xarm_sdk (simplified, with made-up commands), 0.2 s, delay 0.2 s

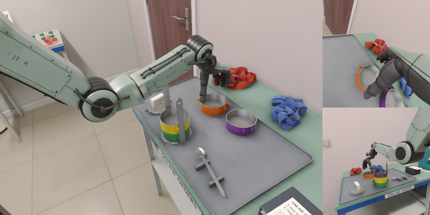R 741 -85 95, -1 0 -100, 99 14 -1, 115, tips 20 -12 148, 27 124 149, 5 125 150, -16 125 146. Base. Camera 130 -539 604, 48 63 -61, 73 -67 -12
arm.set_servo_cartesian([741.2, -85.4, 95.2, -179.6, 0.1, 97.8])
arm.set_gripper_position(850)
arm.move_thumb(19.7, -12.0, 147.8)
arm.move_index(27.2, 124.1, 149.4)
arm.move_middle(5.0, 125.0, 149.7)
arm.move_ring(-16.3, 125.0, 145.6)
base.move(0.0, 0.0, 0.0)

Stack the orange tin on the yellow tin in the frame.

arm.set_servo_cartesian([740.0, -85.9, 63.5, -179.7, 0.1, 97.8])
arm.move_thumb(19.8, -11.8, 147.9)
arm.move_index(27.1, 123.8, 149.2)
arm.move_middle(5.1, 124.8, 149.7)
arm.move_ring(-16.3, 125.1, 145.6)
